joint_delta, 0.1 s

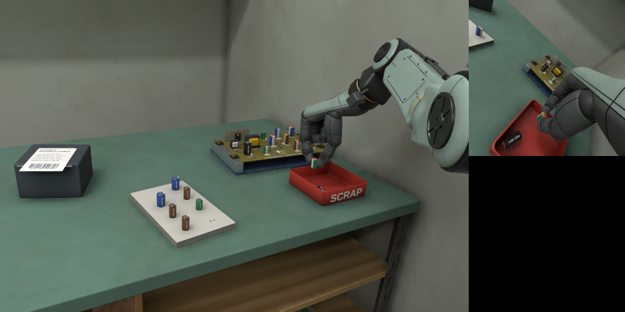R joints 28 0 98 29 -71 -49, 533 -115 852, 4 2 -100, 95 32 4, 0, tips 20 42 148, 22 68 149, 8 53 77, -13 51 68. Torso joints 761. Camera -141 365 1177, 85 -36 -38, -37 -93 5

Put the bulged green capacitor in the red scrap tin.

R500500481503516490501t500504499i500497499m500500500r500500501
